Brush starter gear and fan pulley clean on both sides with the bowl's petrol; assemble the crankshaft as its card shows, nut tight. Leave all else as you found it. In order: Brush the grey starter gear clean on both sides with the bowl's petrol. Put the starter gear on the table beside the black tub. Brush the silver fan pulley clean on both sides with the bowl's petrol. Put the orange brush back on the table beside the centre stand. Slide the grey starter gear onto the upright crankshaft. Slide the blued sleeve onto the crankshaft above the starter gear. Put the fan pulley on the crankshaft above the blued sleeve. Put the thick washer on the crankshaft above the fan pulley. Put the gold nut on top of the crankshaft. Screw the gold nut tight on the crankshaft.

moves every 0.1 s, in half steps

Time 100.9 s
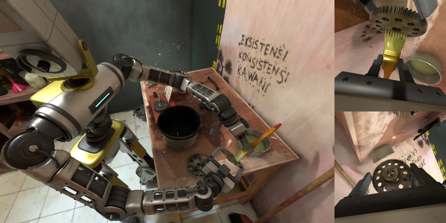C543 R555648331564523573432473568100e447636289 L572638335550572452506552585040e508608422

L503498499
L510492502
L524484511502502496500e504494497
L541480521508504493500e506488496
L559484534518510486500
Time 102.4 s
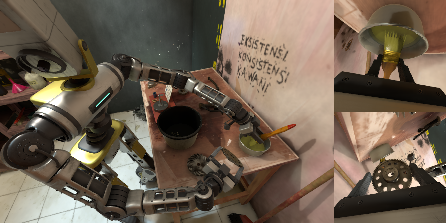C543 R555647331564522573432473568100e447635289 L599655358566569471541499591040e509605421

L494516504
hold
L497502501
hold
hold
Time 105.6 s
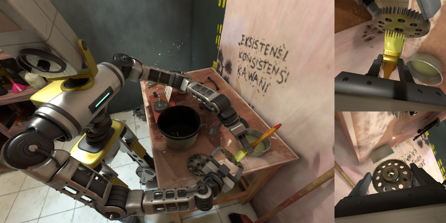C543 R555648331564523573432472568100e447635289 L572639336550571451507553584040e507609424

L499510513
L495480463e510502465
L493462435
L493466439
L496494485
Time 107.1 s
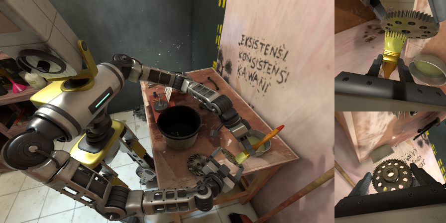C543 R555648331564523573432472568100e447636289 L572636332550572451507553585040e508609421

L502538558
L499510513
L495480463
L493464435
L493466439
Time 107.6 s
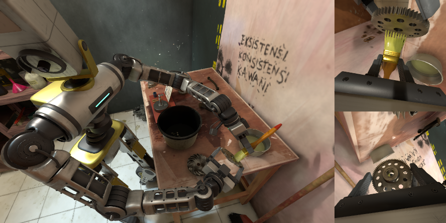C543 R555648331564523573432473568100e447636289 L572636332550572451507553585040e508608421

L496494485
L499524535e485516526
L502542563
L502538556
L499510511
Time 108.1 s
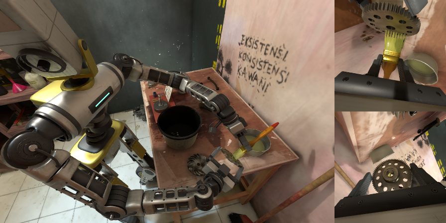C543 R555648332564523573432473568100e447635289 L572640339550571451507553584040e505610426

L495480463
L491462434
L490466440
L495494487
L500524533
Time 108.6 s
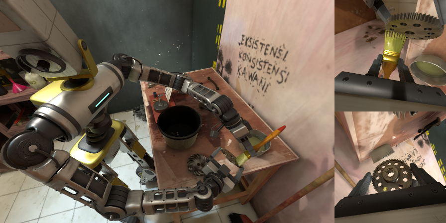C543 R555648331564523573432472568100e447635289 L571635329550572451507553585040e508608418

L504542562
L502540558
L497510512
L496482467
L494480460
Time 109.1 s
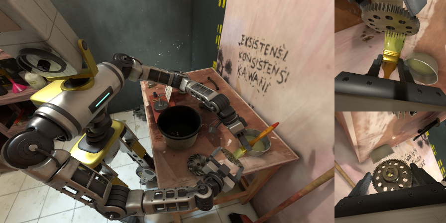C543 R555648331564523573432473568100e447635289 L572639336550572451507553585040e507609424

hold
L497500496
hold
hold
L503496499
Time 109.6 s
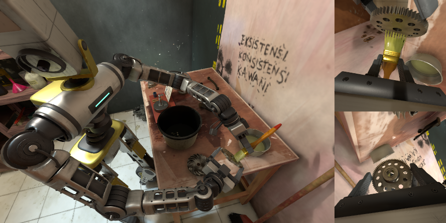C543 R555648331564523573432473568100e447635289 L572638334550572451507552585040e507609422

L510490502
L527482513504502497500
L547480526511504494500
R496498500499498497500 L566486542524508487500
R492496498495492491500 L584496552535514481500
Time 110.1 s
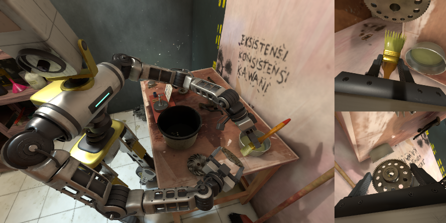C543 R555647332564522574431473568100e447635289 L581634340551574456512544589040e510604421

R481490498486482478500 L595512562543520478500
R470484497477474465500 L594528564548522478500
R459476498471464449500 L575544557544520481500
R449470500467454434500 L550556545535516486500
R445466501469452426500 L521566532521510492500
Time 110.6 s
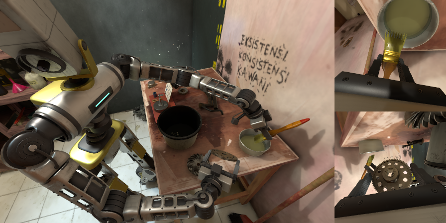C543 R546642331549518585413517546100e446635284 L602643355558578476533505594040e514598412

R444468502472452423500 L497568521511504496500
R442468506476452420500e504496491 L486556511
R441468508481454418500e506496496 L486542507
R442470510486456416500e505496498 L489524504
R444474511491456416500e507494499 L495510502
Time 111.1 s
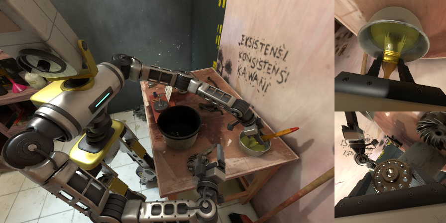C543 R530634333520512597442582502100e447633281 L601657358559578478535500594040e512603413

R448478513496462423500e508496502
R456482513500468434500e506496505 L500502500
R469488510502476453500
R482492505502486472500
R490496502501494487500
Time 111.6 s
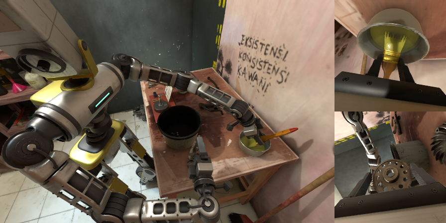C543 R520631335499508600493599492100e449632282 L600657358559578478535500594040e511603413

hold
hold
hold
L503492499
L505484498
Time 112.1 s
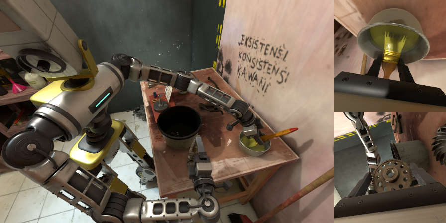C543 R520630335498508600494599492100e449632282 L601657358559578478535500594040e512603413

L509470495
L511458494e506488492
L513448491499502502500
L506444487497504505500
L486442478494506513500
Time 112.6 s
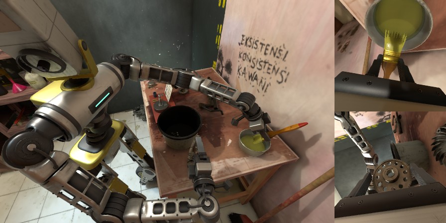C543 R520630335498508600494599492100e449632282 L603645356557579477536501593040e513598411

L459448470491510520500
L428454460486516531500
L404460451481520540500
L389466446478524547500
L380472444476526551500
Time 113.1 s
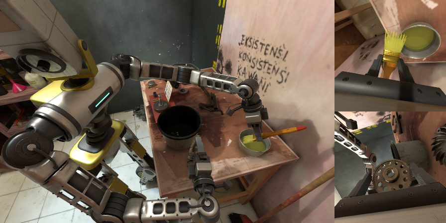C543 R520630335498508600494599492100e449632282 L583633344527587458546527585040e514595414

L377476442475526553500
L376480444475526554500
L377484447474526556500
L381486453475526554500
L394490466479522545500
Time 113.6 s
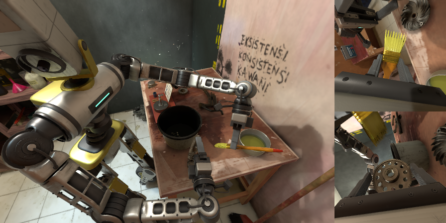C543 R520630335498508600494599492100e449632282 L551628330473575439541566563040e513600412

L413494479484516534500
L437496493490508522500e487532505
L462498502495504511500
L480500506
L491500505
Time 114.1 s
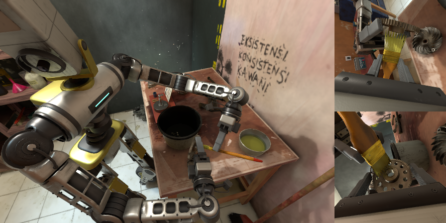C543 R519630336498508600494599492100e449632282 L536627328456563436533578554040e510607414

hold
L496500500501502503500
hold
hold
hold
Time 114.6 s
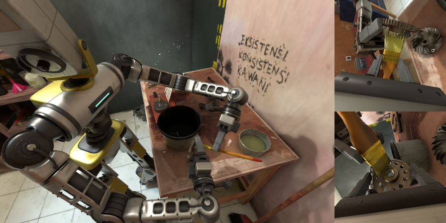C543 R519630336497508600495600492100e449632282 L536627329456563436533578554040e510607414

L497496496
L489476482
L481464474
L494496495
L512538526
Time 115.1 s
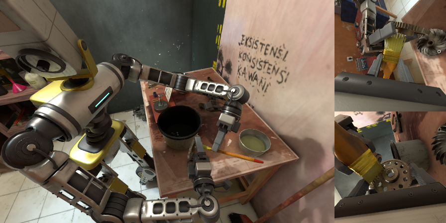C543 R519631336498508600494599492100e449632282 L534623325456563436533578554040e510605412

L523558541
L517548534
L497502501
L479460470
L475446460
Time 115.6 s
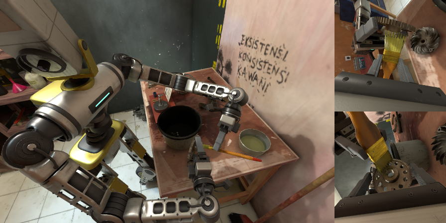C543 R519631336497508600494599492100e449632282 L536627329456563436532578554040e510607414

L481462474
L501508507
L517548534
L520558538
L511536523
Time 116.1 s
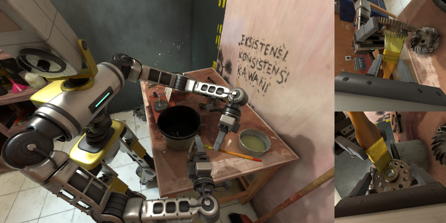C543 R519631336498508600494599491100e449632282 L537630330456562436532578554040e509607414

L492488489
L475448464
L475448464
L486476482
L506524516
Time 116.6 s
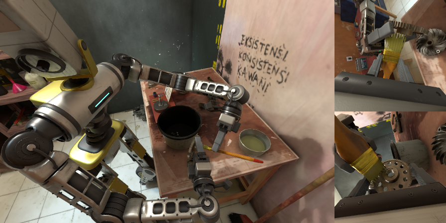C543 R519630336498508600495600492100e449632282 L534623326456563436533578554040e511605412

L522558539
L519552535
L505518513
L485474480
L472444460
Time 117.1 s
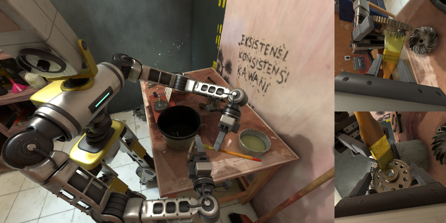C543 R519631336498508600494599492100e449632282 L537628329456563436532578554040e510607414

L479456468
L494492495
L512536526
L522562543
L515544529
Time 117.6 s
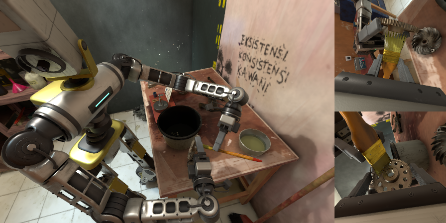C543 R519631336498508600494599491100e449632282 L537629330456562436532578554040e509607414

L497504501
L480462471
L471440458
L482466476
L499508506
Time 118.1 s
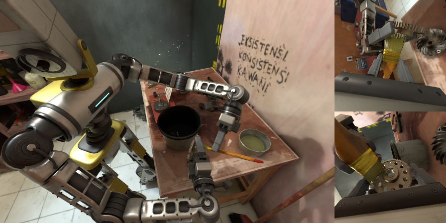C543 R519630336498508600494600492100e449632282 L534622325456563436533578554040e511605412

L518548533
L524562544
L510532522
L492486489
L477452465
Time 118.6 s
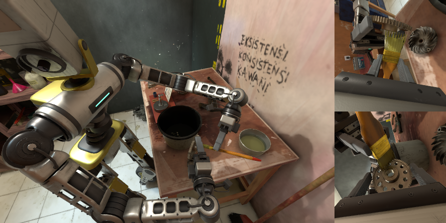C543 R519631336498508600494599492100e449632282 L537629330456563436532578554040e510607414

L473444459
L487478485
L508524517
L520556538
L520556538
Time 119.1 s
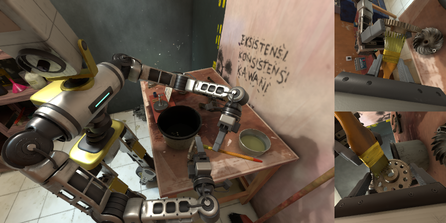C543 R519631336498508600494599491100e449632282 L536628329456562436532578554040e510607414

L504516511
L488476483
L483470479
hold
hold
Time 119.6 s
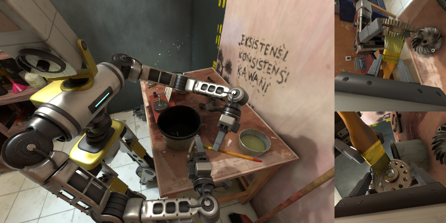C543 R519630336497508600494600492100e449632282 L536627328456563436533578554040e510606414

hold
L504500495
L512500493
L533500491503498495500
L554502494506494487500
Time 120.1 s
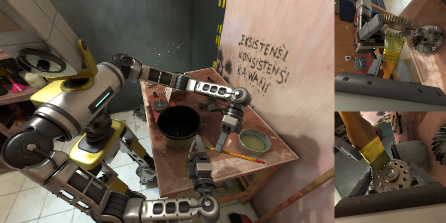C543 R520630335498508600494599492100e449632282 L539627327456564436533577554040e511604411

L577506505512488475500
L595510523516482461500
L611514541521476450500
L622518555526472444500
L628522562528470440500
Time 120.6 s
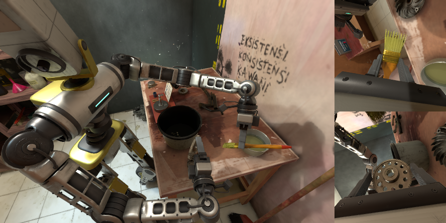C543 R520630335498508600494599492100e449632282 L566630335494583445546551573040e514596411

L627524564528472440500
L625528563526472444500
L619532562525474447500
L599542557521478455500e494518493
L576552549517482464500
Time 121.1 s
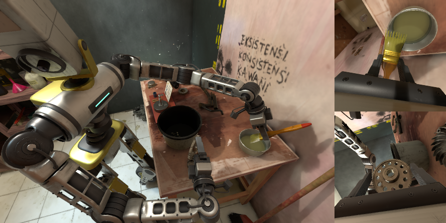C543 R520631335498508600494599492100e449632282 L597638351547583470541510591040e514595412

L540564537511486476500
L511566523505492485500
L492562516
L485552508
L488534503
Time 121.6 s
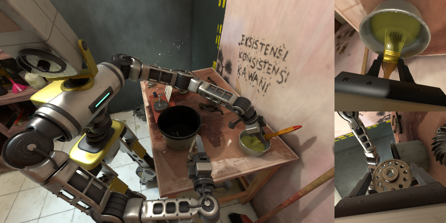C543 R520630335498508600494599492100e449632282 L601655358559578477536500593040e512602413

L492518503
L495508502
hold
L500500500
hold
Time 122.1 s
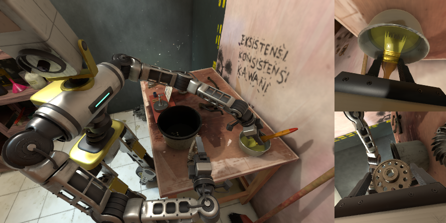C543 R520630335498508600494599492100e449632282 L600657358559578477536500593040e511604414

hold
L503492499
L505484498
L509472495
L512460493
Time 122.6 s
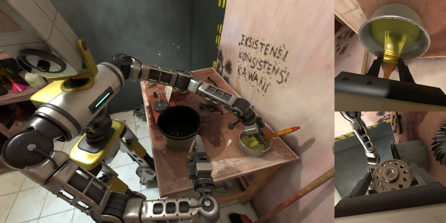C543 R520630335498508600494599492100e449632282 L601654358559578477536500593040e512602413

L513448491499500502500
L506442487499502506500
L486442478494506513500
L460448468491512520500
L431456459486516531500
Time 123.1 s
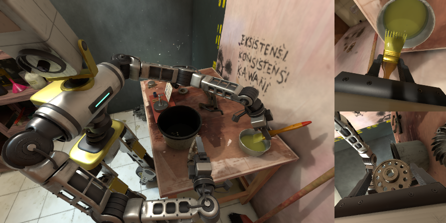C543 R520630335498508600494599492100e449632282 L599640352550582472540507592040e514595412

L407460448481520540500
L389466444478522547500
L383472443476524551500
L379476441475526554500
L378480441475528554500
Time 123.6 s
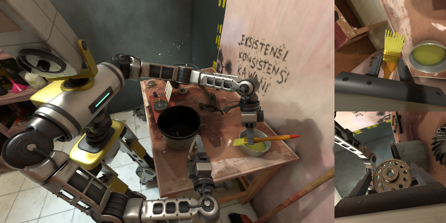C543 R520630335498508600494599492100e449632282 L571631338505586449546544577040e514595413

L378484445475528554500e491530476
L382486451475526554500
L397490465481520546500
L415492478486516535500
L439496494490510522500
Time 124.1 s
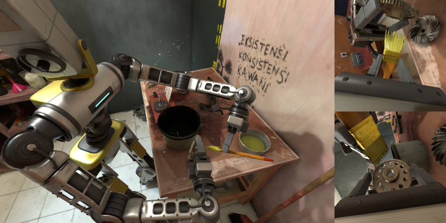C543 R520630335498508600494599492100e449632282 L542627327460567437535575557040e512603409

L462500502495504511500
L480500506
hold
L497500501
hold
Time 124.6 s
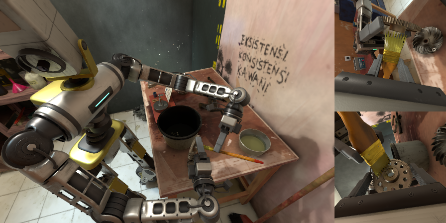C543 R520630335498508600494599492100e449632282 L537627327455563437532577555040e510606412

hold
hold
L499500502
L497500501
L497500501
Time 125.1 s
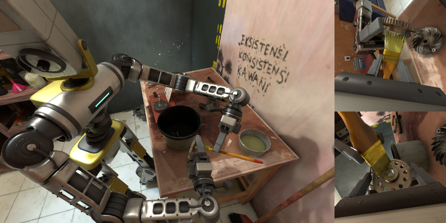C543 R520630335498508600494599492100e449632282 L536627328455563437532577555040e510606412

hold
hold
L497500501
L496500503
hold
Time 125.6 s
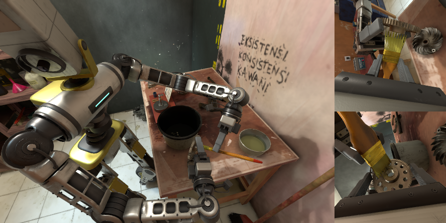C543 R519631335498508600494599492100e449632282 L536627328456563436532577555040e510606413

hold
hold
L497498501
L494494499
L485476484
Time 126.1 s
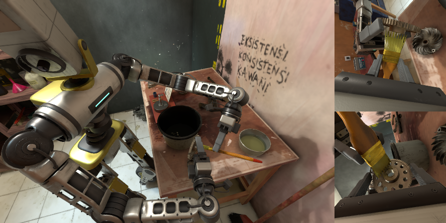C543 R519630336498508600494600492100e449632282 L536627328456563436532577555040e510606413

L481462475
L492490494
L510532522
L521556541
L518550537
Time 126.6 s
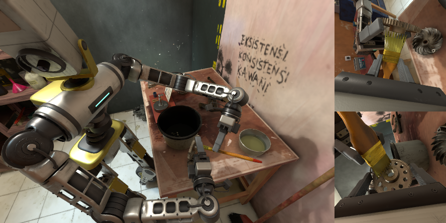C543 R519631336498508600494599492100e449632282 L537629329456563436532578554040e510607414

L500510509
L483468479
L474444461
L477450465
L492490494
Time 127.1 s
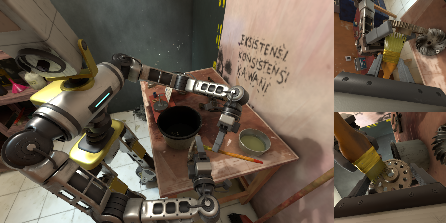C543 R519630336498508600494600492100e449632282 L534623325456564436532577555040e511605412

L510530522
L519554540
L518550537
L502512510
L483468479
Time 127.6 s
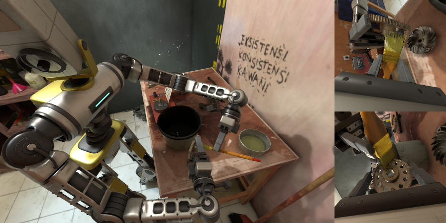C543 R519631336498508600494599492100e449632282 L538631331456563436531578555040e509607415

L474444461
L475448464
L492488494
L509532524
L521556541
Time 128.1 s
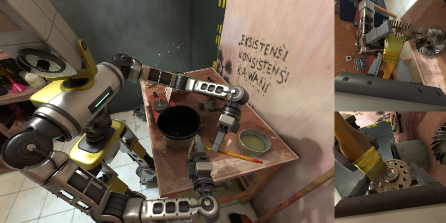C543 R519631336498508600494599492100e449632282 L535626327456563436532577555040e510606413

L518550537
L502510510
L483468479
L474444461
L475450464
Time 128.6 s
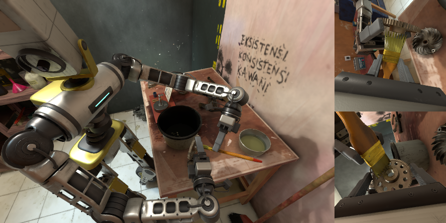C543 R519630336498508600494600492100e449632282 L535625327456563436532577555040e510606413

L493490492
L510530522
L519554540
L518550537
L502512510
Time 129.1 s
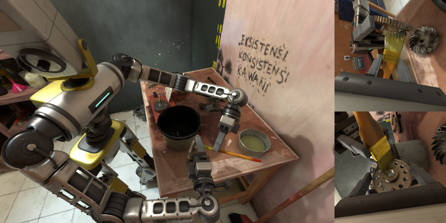C543 R519631336498508600494599492100e449632282 L537631331456563436532578554040e509607415

L483468479
L474444461
L475448464
L492488494
L510530525
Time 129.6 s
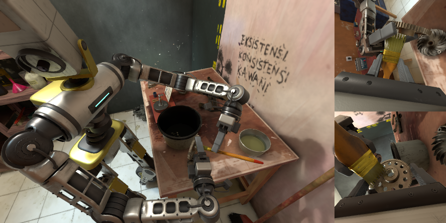C543 R519630336498508600494599492100e449632282 L534623325456563436533577555040e511605412

L521556541
L518550537
L501510507
L484472482
L483468479
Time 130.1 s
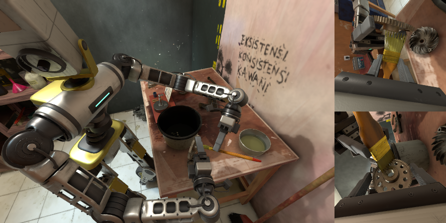C543 R519630336498508600494600492100e449632282 L536629329456563436532577555040e510606414

L491486491
hold
hold
L502498496
L510496493
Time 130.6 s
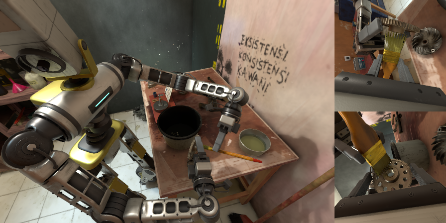C543 R519630336498508600494600492100e449632282 L536627328456563436532577555040e510606413

L525494494
L538492500500496500500
R503500504499502497500 L543486516500490500500
R506502505498504490500 L547482537500486500500
R516510514492508474500 L546478563500484500500
